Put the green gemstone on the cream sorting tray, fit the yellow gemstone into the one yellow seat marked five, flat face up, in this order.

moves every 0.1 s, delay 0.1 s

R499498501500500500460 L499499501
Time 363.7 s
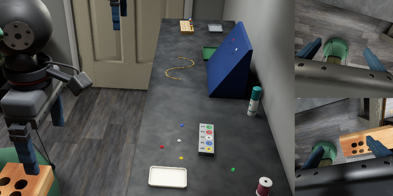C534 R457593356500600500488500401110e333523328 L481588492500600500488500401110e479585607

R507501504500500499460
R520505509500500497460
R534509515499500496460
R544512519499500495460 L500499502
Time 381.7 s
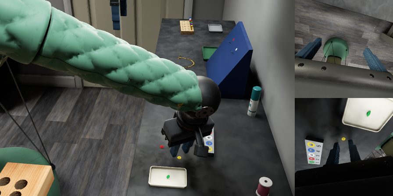C534 R521642402492598518408500461024e420523363 L481588492500600500488500401110e479585606

R502496494483500492500e508491513
R501495496484500493500e508495511
R500497498490500496500e509500509
R499498500496500498500
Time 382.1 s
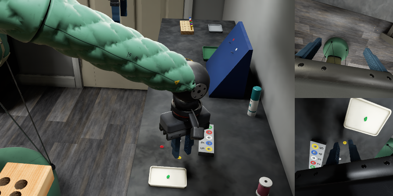C534 R522642401500600501408500461024e420518366 L481588492500600500488500401110e479585606

hold
R499498501
hold
hold
R499497502
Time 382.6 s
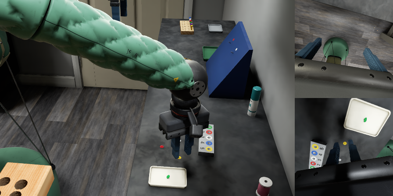C534 R522642401500600500408500461024e420517366 L481588492500600500488500401110e479585606

hold
hold
hold
R498498501494495498500e506508502
R498497501489490495500e506508502
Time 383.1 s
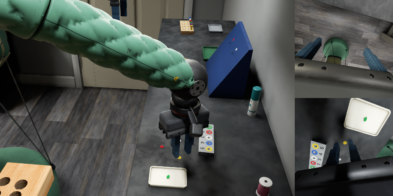C534 R522642401500600499408500461024e420517366 L481588492500600500488500401110e479585606

R499498502487488493500e505508501
R500498501488488492500e505507501
R499498501488488492500e506503504
R499498501488488491500e505503503
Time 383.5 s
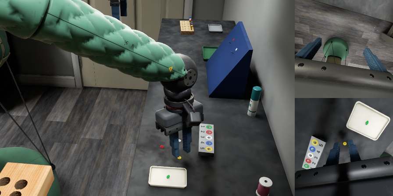C534 R522641401511598483416500446024e419517365 L481588492500600500488500401110e479585606

R499498502488488491500e504507500
R499498502489488490500e504507500
R499498501489488490500e502509497
R499498501489488490500e501514493
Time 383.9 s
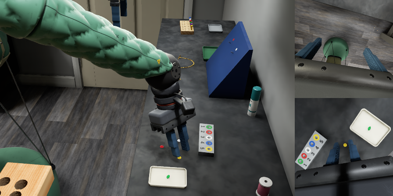C534 R522641401528591470427500432024e417517364 L481588492500600500488500401110e479585606

R499499501490488489500
R499499501491488488500
R499498501491488488500
R500498502492488488500
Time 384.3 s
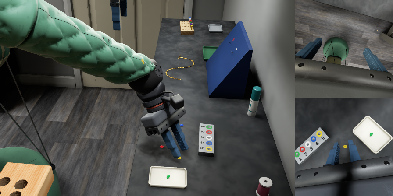C534 R522641401547581464439500420024e415519361 L481588492500600500488500401110e479585606

R500499502492488487500
R499500501493488487500
R499500501493488487500
R499499501494488487500e499516491
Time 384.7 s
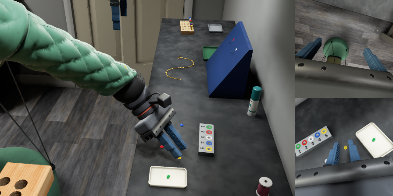C534 R522642402566567466454500411024e412524356 L481588492500600500487500401110e479585606

R499500502495487486500
R500499502495487486500
R499501501496488486500e494529485
R499500501496488485500
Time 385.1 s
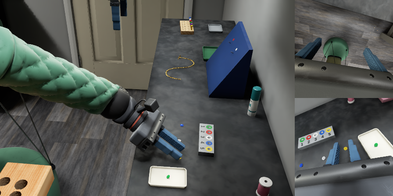C534 R522642402582550474470499404024e408532349 L481588492500600500488500401110e479585606

R499501500497488485500e495526488
R499500501498488486500e500516495
R499501502499492491500
R499503502499497496500
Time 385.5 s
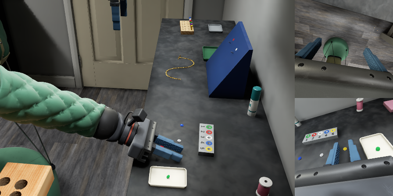C534 R522643402594532487486500401024e405538345 L481588492500600500488500401110e479585606

hold
hold
hold
R499499500500500500497
hold
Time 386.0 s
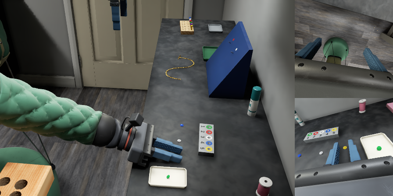C534 R522644402594531488487500401024e405539345 L481588492500600500487500401110e479585606

hold
R499498500500500501497
hold
R500498500500500500497
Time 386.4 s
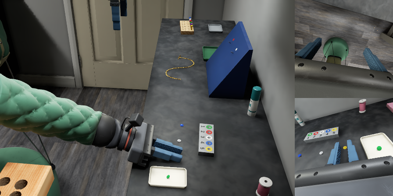C534 R522644402594531488488500401018e404539345 L481588492500600500488500401110e479585606

hold
R499498501499500500497
hold
R499498502500500500497
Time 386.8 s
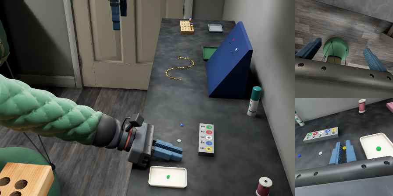C534 R522644402594531488488499401012e405539345 L481588492500600500487500401110e479585606

hold
R499499501500500500497
hold
hold
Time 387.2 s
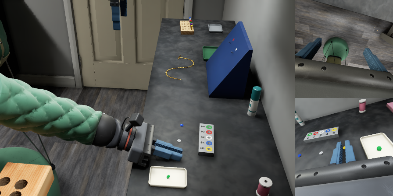C534 R522644402594531488488500401009e405539345 L481588492500600500488500401110e479585606

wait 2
R499497500501504507500
R499496501502508513500e517473521
R500495502502511517500e522464529
R499495502503511517500e521465530
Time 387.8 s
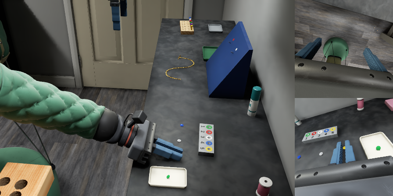C534 R522644402589542483481500402009e408530351 L481588492500600500488500401110e479585606

R499494501504511517500e520466531
R498495501505511517500e515476524
R499495501505511517500e512486518
R499497501506511517500e510494512
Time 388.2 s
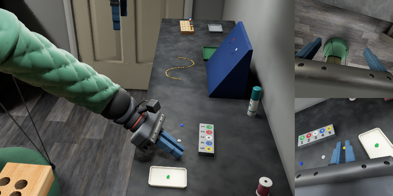C534 R522643402573563473466500406009e412519358 L481588492500600500487500401110e479585606

R499496502507511517500e511498511
R498497503507510516500e510504507
R499497503507510516500e509508504
R498498502508510515500
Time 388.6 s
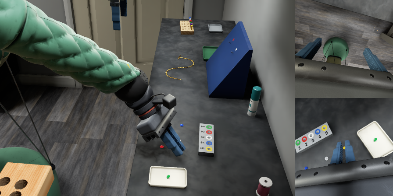C534 R522642403553580471452500412009e413518360 L481588492500600500488500401110e479585606

R498498502509511515500
R498497502509511515500
R499498502510510514500
R499499502511510514500
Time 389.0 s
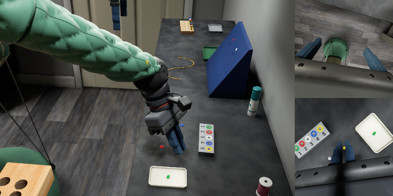C534 R522642403530592476440499420009e416518362 L481588492500600500487500401110e479585606

R498500501511511513500
R498499502511511513500
R498499502512510512500
R498500502513510512500e511521500
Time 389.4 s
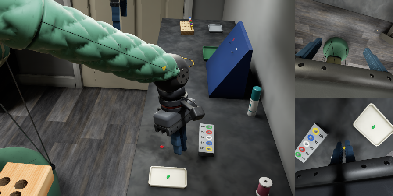C534 R522642404510599489428500430009e417524360 L481588492500600500487500401110e479585606

R499500502513511511500
R499500502513510511500
R499500501513510510500
R498501501514511510500e511520502
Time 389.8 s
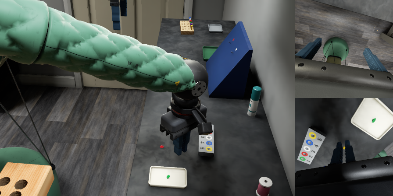C534 R522643404494600508419500442009e418531358 L481588492500600500488500401110e479585606

R499500502514510509500e513511508
R499500502515510509500e514506511
R499500501515510508500e514506511
R499501500514510507500e513507510
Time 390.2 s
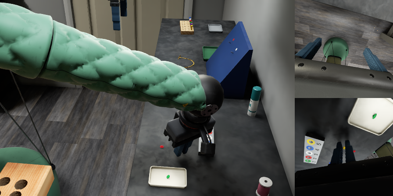C534 R521644405484594530411500454009e421532360 L481588492500600500487500401110e479585606

R499502501509506504500e512508509
R499501501
hold
hold
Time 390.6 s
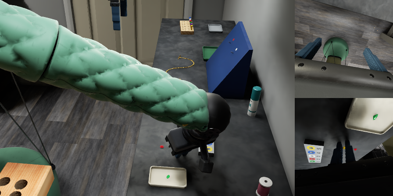C534 R521645405483589541408500461009e422532361 L481588492500600500488500401110e479585606

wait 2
R499499500
hold
R499499500
hold
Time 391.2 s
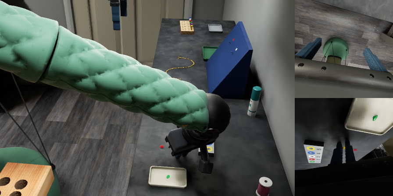C534 R521645404483589541408500461009e422532361 L481588492500600500488500401110e479585606

hold
hold
R499498501500501500505
hold
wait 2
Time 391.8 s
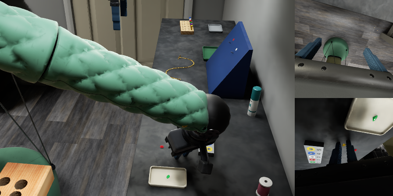C534 R521646404483589542408500462014e422532361 L481588492500600500488500401110e479585606

hold
hold
R499496501494496497505e508502507
R499495501488492494500e508497509
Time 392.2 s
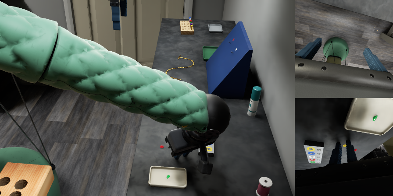C534 R521646404483590541408500461014e421531361 L481588492500600500488500401110e479585606

R499494502485490493500e508490513
R499495501484490492500
R499494501485490491500
R498495502486490491500e506488513
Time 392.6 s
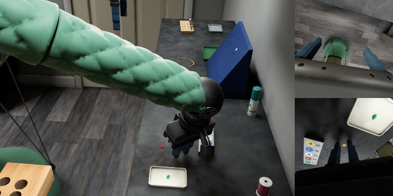C534 R521644404488597519414500449019e422522365 L481588492500600500487500401110e479585606

R498495501486490490500e504496506
R499496501486491490500e502499503
R499496501487491489500e502500502
R499496503488490489500e502502501
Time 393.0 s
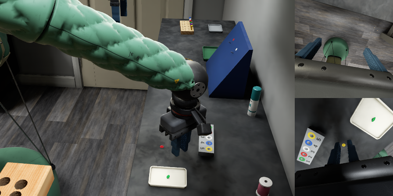C534 R521643404501600498422500437019e420518366 L481588492500600500487500401110e479585606

R499496503488490488500e501504499
R499497502488491488500e501506498
R499497501488491488500e501507497
R499497501489490487500
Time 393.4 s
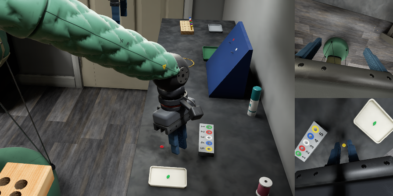C534 R521642405518597483431500427019e417517364 L481588492500600500488500401110e479585606

R499498502489490487500e504499504
R499497502489490486500e503506499
R499497503490491486500e500516491
R498498501491491486500
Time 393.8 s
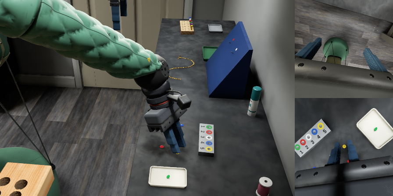C534 R521642405539588472443499418019e415518362 L481588492500600500487500401110e479585606

R499499501492490485500
R499499502492490485500
R499499502492490485500
R499499502493490485500
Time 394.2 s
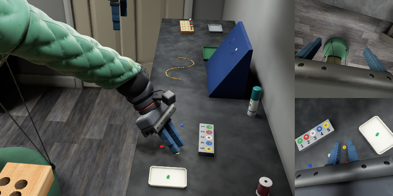C534 R521642406560574469454500411019e413522357 L481588492500600500487500401110e479585606

R499499501493490484500e501519492
R499499501494491484500
R499499502495490483500
R499499502495490483500e497530486
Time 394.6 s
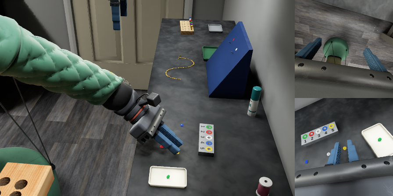C534 R521642406578556472467499406019e410530352 L481588492500600500488500401110e479585606

R499500501496490483500
R499500502496490483500e500527491
R499501500497490483500e506515500
R499500501497491484500e513506508
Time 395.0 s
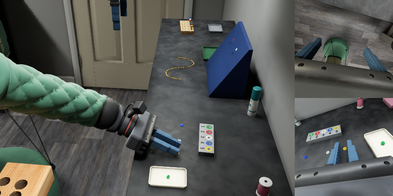C534 R521643407592534482480500402019e408538347 L481588492500600500488500401110e479585606

R500501502498494490500e514503510
R499502502e513501510
Re509501507
hold
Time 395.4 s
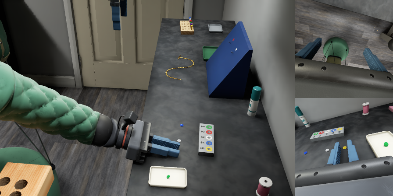C534 R521644407597523488488499401019e411538350 L481588492500600500487500401110e479585606

R499499500500500500500
R499499500500500500497
hold
hold
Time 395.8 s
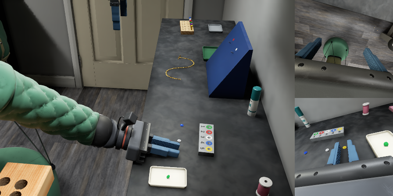C534 R521644407597522488488500401019e411538350 L481588492500600500487500401110e479585606

R499499500500500500497
hold
R499499500500500500497
hold
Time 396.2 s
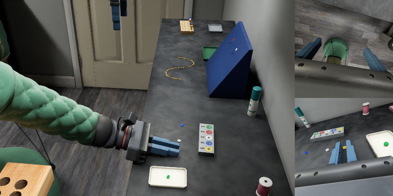C534 R521644407597522488488500401011e411538349 L481588492500600500488500401110e479585606

R499499501499500500497
hold
hold
R499499501500500501500
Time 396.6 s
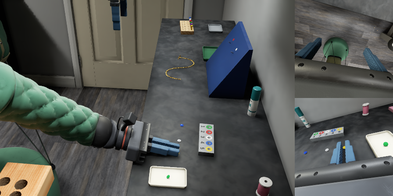C534 R521644407597522488488499401009e411538350 L481588492500600500487500401110e479585606

hold
R499499501500500500496
R499499501500500500508
hold
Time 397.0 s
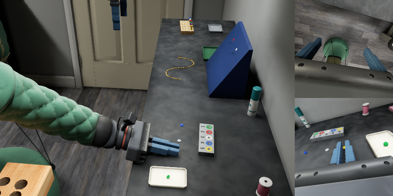C534 R521644407597522488488500401008e411538349 L481588492500600500488500401110e479585606

hold
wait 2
R499498501501500508509
R499496501502500516500
R499495501502500520500e504463517
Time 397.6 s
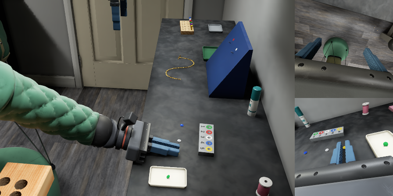C534 R521644406595529488488500401009e410533350 L481588492500600500488500401110e479585606

R499494501502500520500e508459523
R499495500501501520500e509463524
R499497499501501521500e506471520
R499497499502500521500e506476519
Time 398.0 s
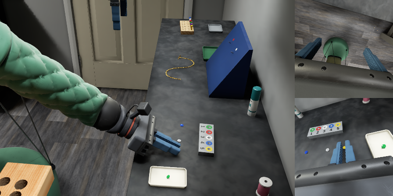C534 R521643406583554489487499401009e410518357 L481588492500600500487500401110e479585606

R499497499502500520500e509475522
R499498499502500520500e515472531
R499498499502500519500e520470540
R499498499502501518500e519477535
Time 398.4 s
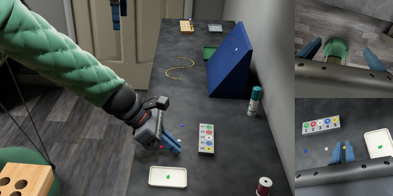C534 R521643405565576492488500401009e412506367 L481588492500600500488500401110e479585606

R499498499501501516500e515491522
R499499499501500515500e513501512
R498500499502500515500e511510503
R498500499502500516500e508524489
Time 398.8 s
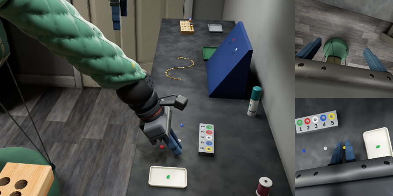C534 R521643405546589494488499401009e414503371 L481588492500600500488500401110e479585606

R498501500502500518500e505540476
R497501499502500519500e508544478
R498501499502500520500
R498500500502500520500
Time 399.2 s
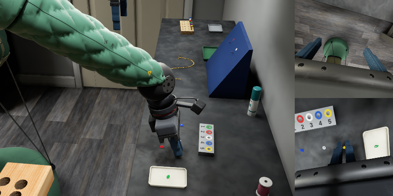C534 R521644404518598497488500401009e415515363 L481588492500600500488500401110e479585606

R499500501502500520500
R498500501502500520500
R498501500502500520500
R499502500502500518500
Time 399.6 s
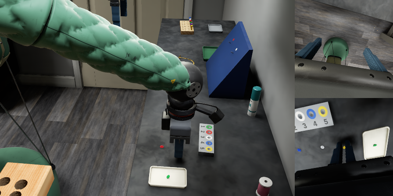C534 R520645404494600501488500401009e423523366 L481588492500600500487500401110e479585606

R500502500501500512500
R501501500
hold
R499498501
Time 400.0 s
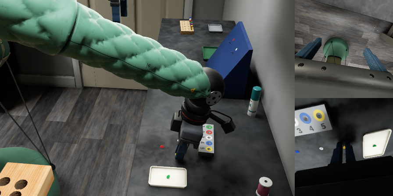C534 R521646403479598503488500401009e427526369 L481588492500600500487500401110e479585606

hold
hold
R501499500
R502499500500500500510
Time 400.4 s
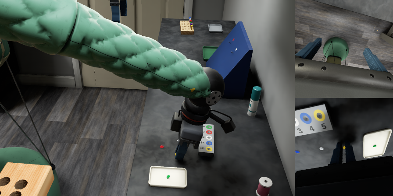C534 R521646403480598502488500401009e427526369 L481588492500600500488500401110e479585606

R504499500500500500507
R506499501
R508499500
R508499500
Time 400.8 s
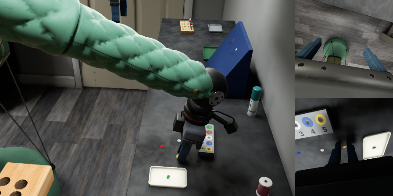C534 R523646403479598503488500401016e429527370 L481588492500600500487500401110e479585606

R507499500
R505498500499500499506
R502495500499500493500
R500491501498500487500
